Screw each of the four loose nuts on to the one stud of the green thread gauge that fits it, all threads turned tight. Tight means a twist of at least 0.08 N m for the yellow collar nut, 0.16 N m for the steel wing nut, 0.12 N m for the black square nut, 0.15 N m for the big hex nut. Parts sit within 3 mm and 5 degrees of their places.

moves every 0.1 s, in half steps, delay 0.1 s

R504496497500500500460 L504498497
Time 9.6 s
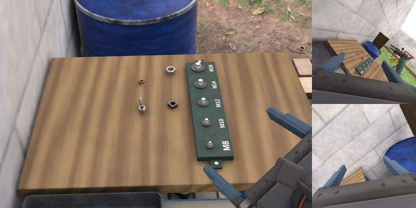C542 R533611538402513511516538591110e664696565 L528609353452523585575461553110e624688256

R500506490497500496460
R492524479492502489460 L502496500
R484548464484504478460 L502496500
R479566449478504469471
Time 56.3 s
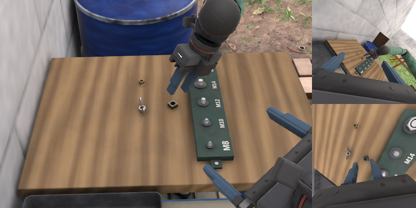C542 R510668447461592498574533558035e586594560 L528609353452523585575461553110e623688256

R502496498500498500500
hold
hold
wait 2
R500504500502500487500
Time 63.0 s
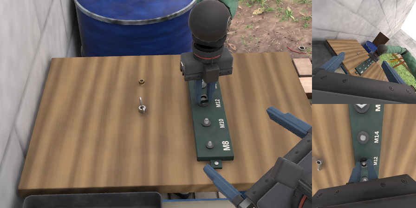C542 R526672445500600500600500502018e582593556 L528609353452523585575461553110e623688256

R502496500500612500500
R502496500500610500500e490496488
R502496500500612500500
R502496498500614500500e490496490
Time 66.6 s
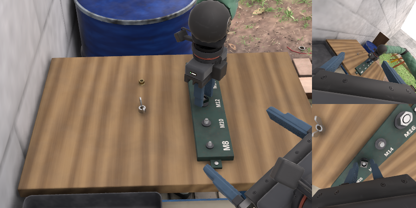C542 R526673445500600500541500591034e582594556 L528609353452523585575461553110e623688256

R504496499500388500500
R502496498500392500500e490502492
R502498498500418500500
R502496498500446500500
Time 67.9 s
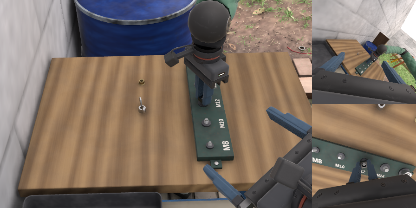C542 R526673445500600500448500586018e582595556 L528609353452523585575461553110e623688256

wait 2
R504496499500548502500e492492491
R504496499500594502500
R504496499500610500500
R504496499500612500500e490496490
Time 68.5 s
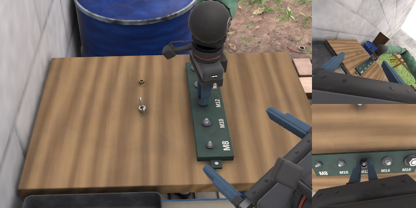C542 R526673445500600500500500600018e582595556 L528609353452523585575461553110e623688256

R504496499500610500500
R504496497500612500500e490496490
R504496497500614500500
R504496497500612500500e490496490
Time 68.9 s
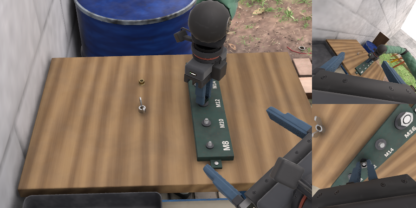C542 R526673445500600500580500560018e582594556 L528609353452523585575461553110e623688256

R504496497500614500500
R504496497500612500500e490496490
R502496498500614500500
R502496498500612500500e490494490
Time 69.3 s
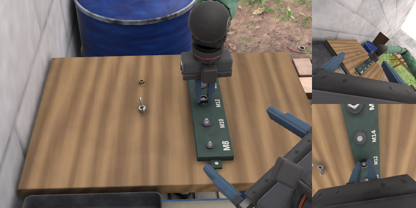C542 R526673445500600500600500491018e582593556 L528609353452523585575461553110e623688256

R502496498500612500500
R502496498500612500500e490496490
R502496498500612500500
R502496498500610500500e490496490
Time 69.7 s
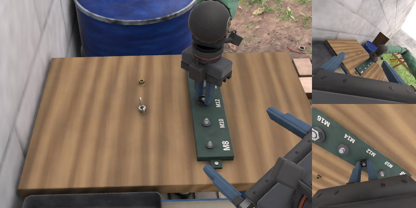C542 R526673445500600500560500420018e582592556 L528609353452523585575461553110e624688256

R502496498500612500500
R502496498500614500500e490494488
R502496498500612500500
R500496498500610500500e490496490
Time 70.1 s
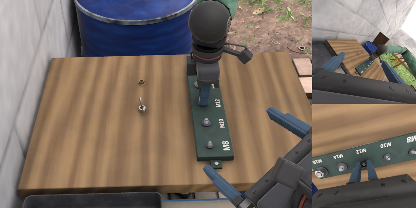C542 R526673445500600500472500404018e582591555 L528609353452523585575461553110e624688256

R500496498500612500500
R500496498500606502500e490494488
R500496500500582502500
R502496500500554500516
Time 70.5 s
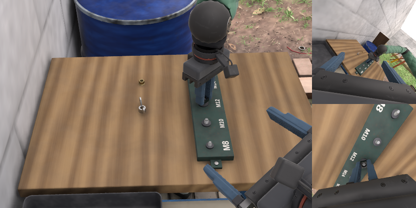C542 R526673445500600499420500440018e582590555 L528609353452523585575461553110e623688256

R502496500500526500500
hold
hold
R502496500502492502500
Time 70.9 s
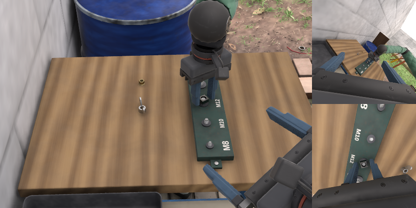C542 R526673445500600499414500449034e582590555 L528609353452523585575461553110e623688256

R502496498502454502500e488500490
R502498498500414500500e490500492
R502498500500394500500
R502496500500388500500e490504492
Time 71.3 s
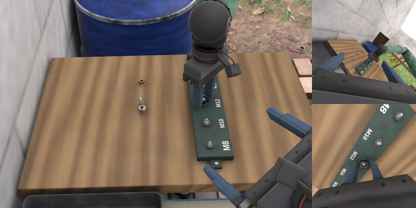C542 R526673445500600500452500412034e582591555 L528609353452523585575461553110e623688256

R504496499500388500500
R504496497500386500500e491504494
R504498499500386500500
R502496498500392500500e490502492
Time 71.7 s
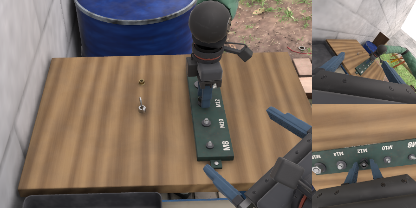C542 R526673445500600500532500405034e582592556 L528609353452523585575461553110e624688256

R502496500500388500500
R502496500500388500500e490502492
R502496500500388500500
R502496498500388502500e488504488
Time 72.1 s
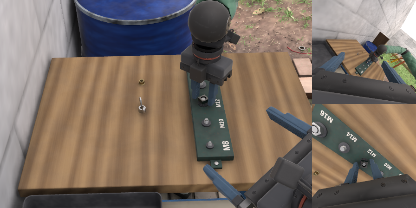C542 R526673445501600499592499460034e582592556 L528609353452523585575461553110e623688256

R502498500502390502500
R502496500502390500500e488504490
R504498499500388500500
R502496498500390500500e490502492
